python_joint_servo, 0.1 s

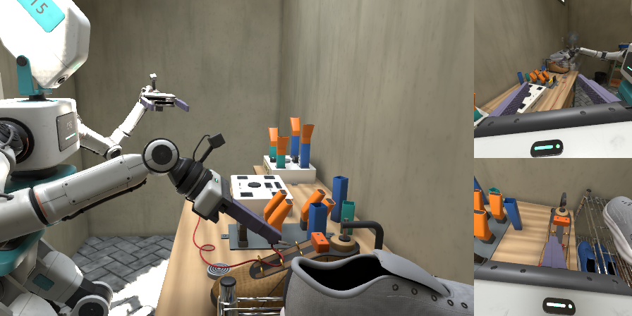R joints 43 70 -27 96 -125 58 25, 628 -499 140, 80 -10 -60, -12 -99 1, 0. L joints 33 50 18 101 -58 89 -31, 439 274 323, 32 -94 -15, -94 -33 7, 128. Torso joints 215. Base. Camera 445 -1091 431, 18 96 -22, 98 -18 1
right.servo_j([0.743, 1.223, -0.478, 1.674, -2.178, 1.020, 0.435])
right.gripper.move(0.000)
left.servo_j([0.581, 0.877, 0.318, 1.761, -1.010, 1.556, -0.539])
left.gripper.move(0.128)
torso.move(0.215)
base.move(0.000, 0.000, 0.000)

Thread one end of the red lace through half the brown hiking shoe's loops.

right.servo_j([0.757, 1.212, -0.481, 1.671, -2.183, 1.046, 0.451])
